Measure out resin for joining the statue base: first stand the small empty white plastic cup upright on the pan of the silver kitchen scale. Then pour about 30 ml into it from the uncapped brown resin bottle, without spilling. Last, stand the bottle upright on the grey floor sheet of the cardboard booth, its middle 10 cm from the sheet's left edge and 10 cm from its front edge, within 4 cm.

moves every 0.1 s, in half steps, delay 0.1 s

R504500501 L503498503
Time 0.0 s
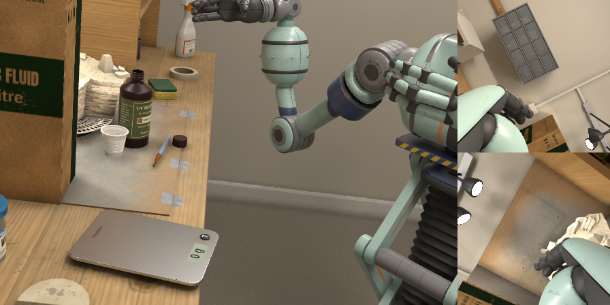C524 R501567607469498405406514530096t515488623i521606624m504606625r487607622e559644629 L572548454445482582583497555096t515512623i521394624m504394625r487393622e674619424

R499504497503500505500t500503501i500497501m500496500r500496500 L503498503
R492514487507498511500t500507501i500493501m500493500r500493500
R484526473513496519500t500510501i500490501m500490500r500490500 L501498503
R476534460520496523500t500511500i500490500m500489500r500490500
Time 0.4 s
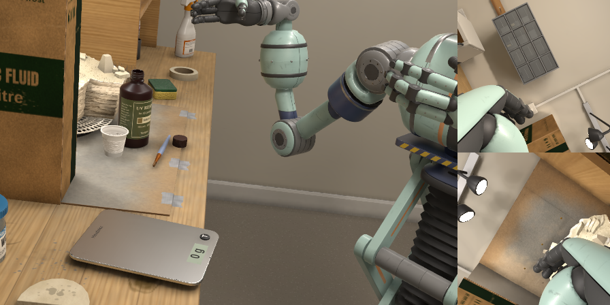C524 R500569605470500405405508530093t515493624i521600626m504601625r488601622e559645627 L572548454445482582583497555096t515512623i521394624m504394625r487393622e674619424

R469538454525498527500t500505500i500496500m500495500r500495500
R468538451526500528500t500504500i500496500m500496500r500496500
R467538453529502527500t500509501i500495501m500497500
R465536452532504524500t500502500i500499500m500498500
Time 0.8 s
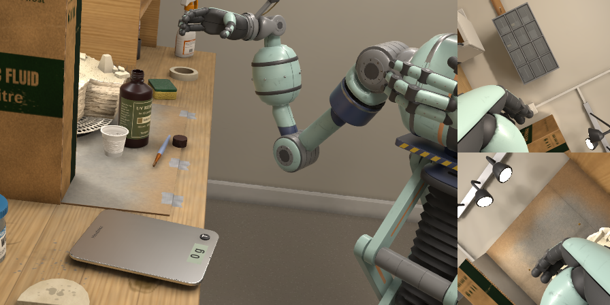C524 R493578595470511405405484528076t515501624i521592626m504593625r488593622e562652619 L572548454445482582583497555096t515512623i521394624m504394625r487393622e674619424

R465534454533504520500t500504500i500499500
R467534455534506518500t500497499i500501499
R466534457535506516500
R467532459538506513500t500497500i500501500
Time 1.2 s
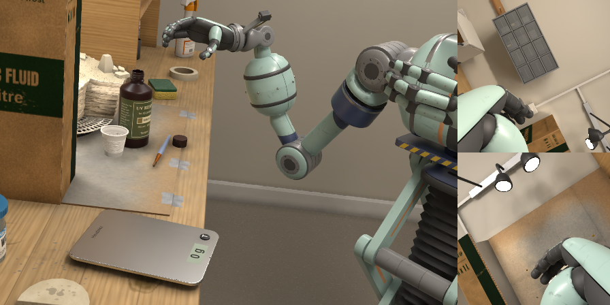C524 R485586585464530412410463524072t515505624i521590625m504591625r488592622e564654616 L572548454445482582583497555096t515512623i521394624m504394625r487393622e674619424

R469532462539506511500
R471532461539504511500
R473532461537504508500
R475530462537504508500
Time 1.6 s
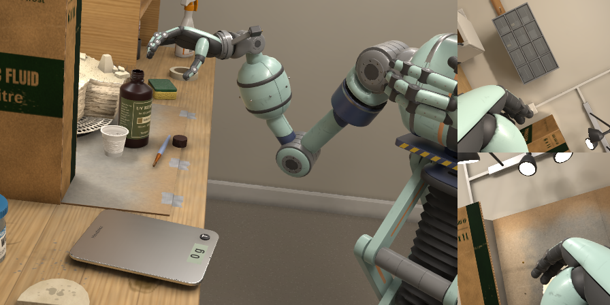C524 R478594576458550424415450515074t515502624i521591626m504591625r488592622e563653618 L572548454445482582583497555096t515512623i521394624m504394625r487393622e674619424

R475530462540504507500
R477532461540502507500
R479532461539502505500
R481530462539504505500
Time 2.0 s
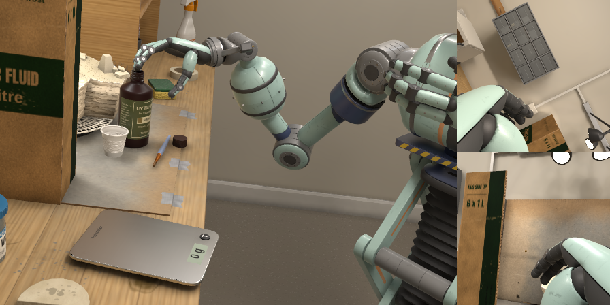C524 R472602568453567442418443501074t515502624i521591626m504591625r488592622e560650621 L572548454445482582583497555096t515512623i521394624m504394625r487393622e674619424

R482530465539504505500
R483530463539504503500
R484532465539504503500
R486530466539504503500
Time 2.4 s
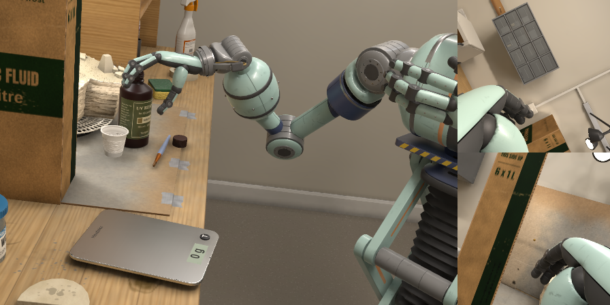C524 R468609560450579465419443487074t515502624i521591626m504591625r488592622e554645623 L572548454445482582583497555096t515512623i521394624m504394625r487393622e674619424

R487530468539506503500
R488528473539508503500
R489528477538508500500
R489526482538508500500
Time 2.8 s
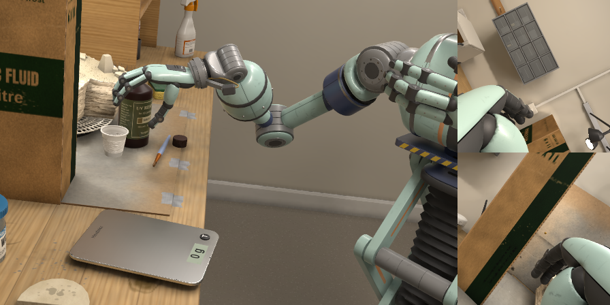C524 R464616555447585492419447475074t515502624i521591626m504591625r488592622e546639624 L572548454445482582583497555096t515512623i521394624m504394625r487393622e674619424

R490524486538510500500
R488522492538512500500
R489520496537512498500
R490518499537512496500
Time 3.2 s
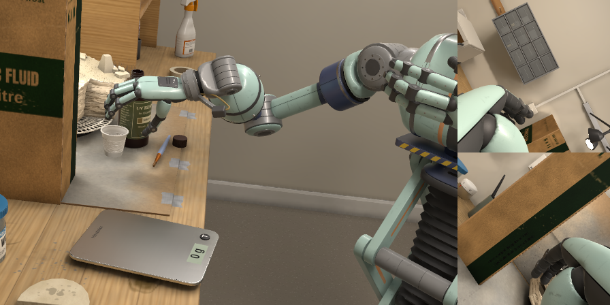C524 R461621553448583520416455469074t515502624i521591626m504591625r488592622e537632621 L572548454445482582583497555096t515512623i521394624m504394625r487393622e674619424

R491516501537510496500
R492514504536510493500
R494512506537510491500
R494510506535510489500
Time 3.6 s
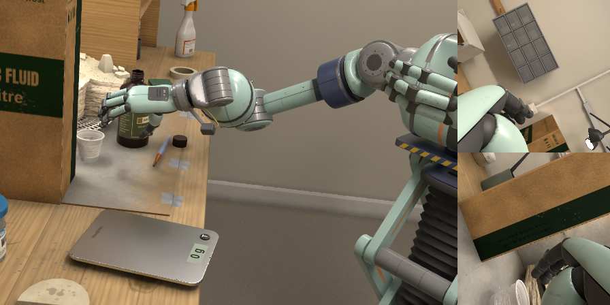C524 R459624554454576546412468465074t515502624i521591626m504591625r488592622e530627615 L572548454445482582583497555096t515512623i521394624m504394625r487393622e674619424

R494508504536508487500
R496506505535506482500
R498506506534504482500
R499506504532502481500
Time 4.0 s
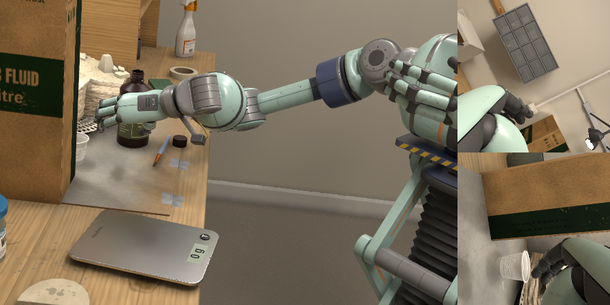C524 R458626556465565567407487464074t515502624i521591626m504591625r488592622e525624607 L572548454445482582583497555096t515512623i521394624m504394625r487393622e674619424

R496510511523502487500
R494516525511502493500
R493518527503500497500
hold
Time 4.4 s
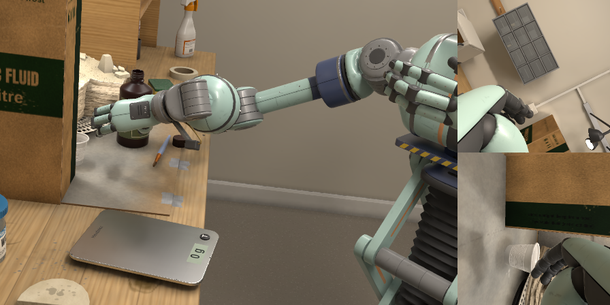C524 R457628559471557577406500465074t515502624i521591626m504591625r488592622e523623604 L572548454445482582583497555096t515512623i521394624m504394625r487393622e674619424

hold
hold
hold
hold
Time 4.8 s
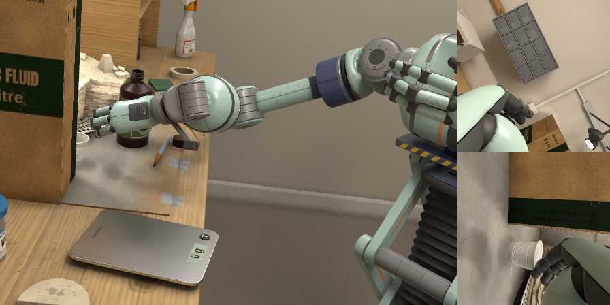C524 R457629560471557577407500464074t515502624i521591626m504591625r488592622e523623606 L572548454445482582583497555096t515512623i521394624m504394625r487393622e674619424

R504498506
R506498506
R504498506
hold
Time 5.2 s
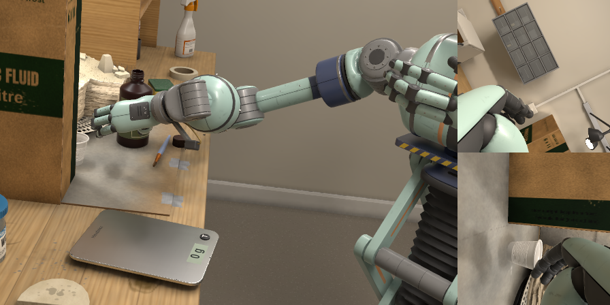C524 R457629560471557576407500464074t515502624i521591626m504591625r488592622e523623606 L572548454445482582583497555096t515512623i521394624m504394625r487393622e674619424

hold
R501498504493504502500i500499500m500499500r500499500
R499498504487508506500
R497496503480512510500
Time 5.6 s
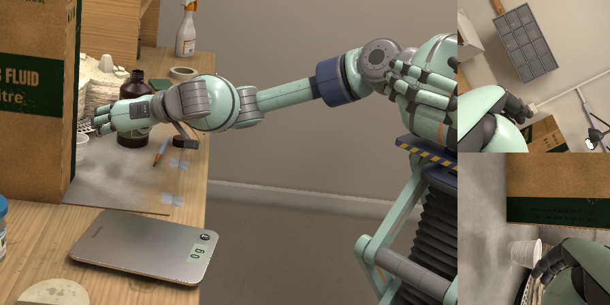C524 R457629560472560575406498466074t515502624i521591626m504591625r488592622e524623606 L572548454445482582583497555096t515512623i521394624m504394625r487393622e674619424

R497496503473516510500
R496496505469518511500
R496496505468518513500
R496496505470518513500e502512482
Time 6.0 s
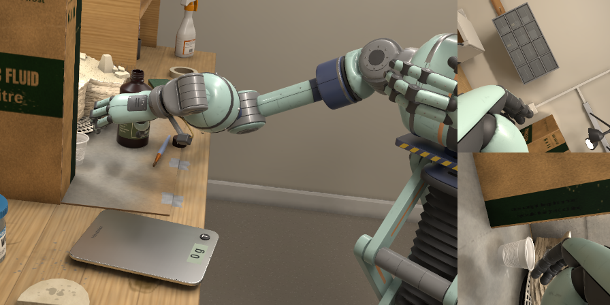C524 R456629560475571566403485479073t515502624i521591626m504591625r488591622e525625605 L572548454445482582583497555096t515512623i521394624m504394625r487393622e674619424

R496496505470518513500
R494494506468518513500
R494496504468518513500
R494498504468518513500
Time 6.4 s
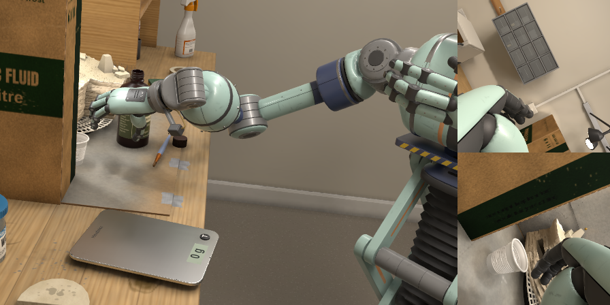C524 R454628560475582551404473496073t515502624i521591626m504591625r488591622e526628605 L572548454445482582583497555096t515512623i521394624m504394625r487393622e674619424

R496498505468518514500
R496496507470518515500
R496496505470518513500
R494496504470518513500
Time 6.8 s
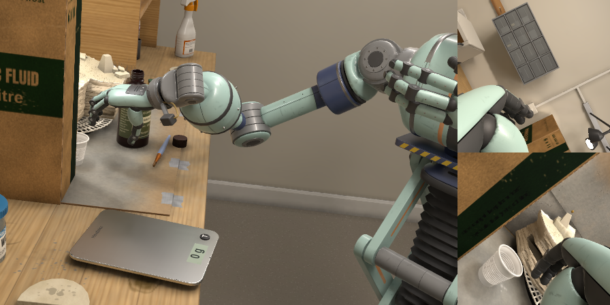C524 R453628560472589535408465516073t515502624i521591626m504591625r488591622e529632603 L572548454445482582583497555096t515512623i521394624m504394625r487393622e674619424

R494498504468518513500
R496498505468518513500
R496498505468518513500
R496498505470518513500
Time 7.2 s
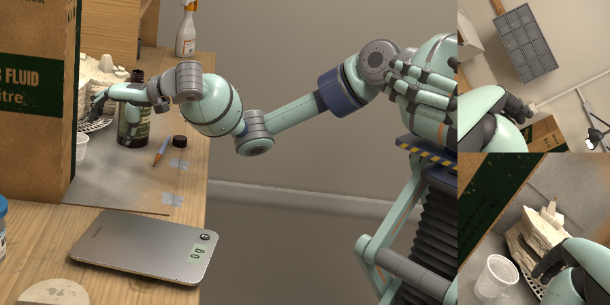C524 R451628560467593518414463536073t515502624i521591626m504591625r488591622e531636600 L572548454445482582583497555096t515512623i521394624m504394625r487393622e674619424

R496498507470518513500
R496500505468516513500e506514475
R496500505468516513500
R496498505470518513500
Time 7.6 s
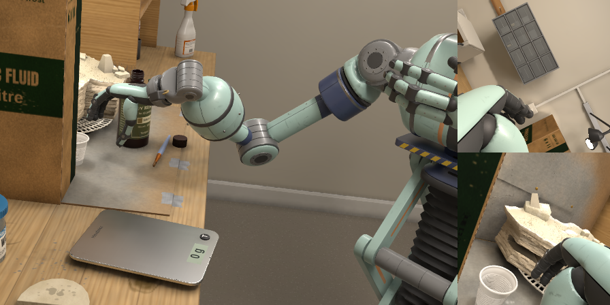C524 R449628560460592501423466554073t515502624i521591626m504591625r488591622e534640598 L572548454445482582583497555096t515512623i521394624m504394625r487393622e674619424

R496498505470518513500
R496498505468518513500
R497500503468518513500
R497498503470518513500
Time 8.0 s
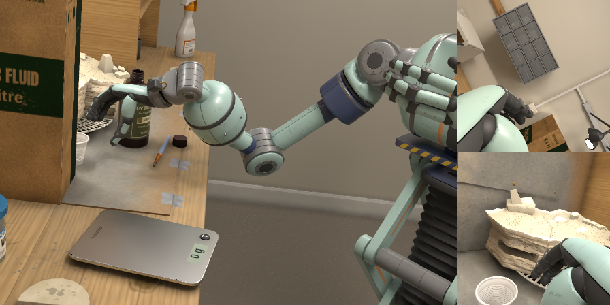C524 R448627560451586486434473571073t515502624i521591626m504591625r488591622e538644594 L572548454445482582583497555096t515512623i521394624m504394625r487393622e674619424

R497498503470518513500
R496498505468518513500
R497500503468518513500e508510469
R497500503470518513500
